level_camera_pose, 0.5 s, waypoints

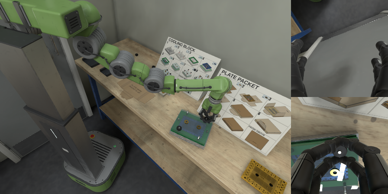R 346 761 580, -1 100 0, 82 0 -58, 0, tips 20 -1 144, 18 6 145, -18 3 145, -18 -4 145. L -846 840 1011, 0 100 0, -93 0 -36, 126, tips 18 74 147, 18 -74 147, -18 -74 147, -18 74 147. Base. Camera 832, 0 71 70, 100 0 0
R587690395499600500582500442000t500500500i500500500m500500500r500500500 L288710503500600500407500464126t500500500i500500500m500500500r500500500 B500500500

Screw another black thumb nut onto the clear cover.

R586690395500600499590501543023t498482503i500513501m500516502r500485502
